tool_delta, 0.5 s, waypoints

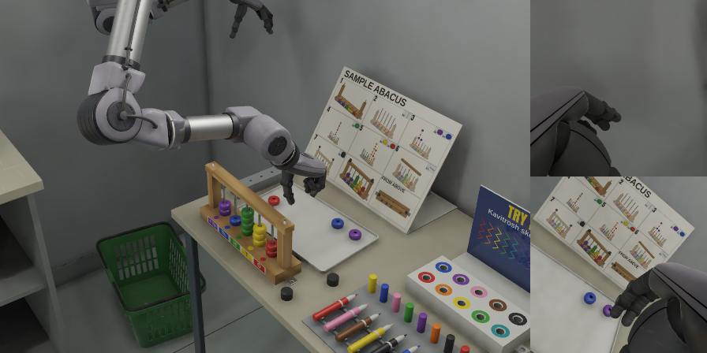R 77 887 1260, 1 100 1, 78 -2 63, 41, tips 15 19 124, 23 74 125, 5 74 125, -11 40 66, -27 38 59. L -45 783 1966, 0 100 0, -93 0 -36, 96, tips 15 12 123, 26 -105 124, 5 -106 125, -16 -106 122, -40 -102 103. Base. Camera 1073, 0 55 83, 100 0 0

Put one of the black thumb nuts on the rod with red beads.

R384500644502500496499t500500500i500500500m500500500r500500500l500500500 L500500500
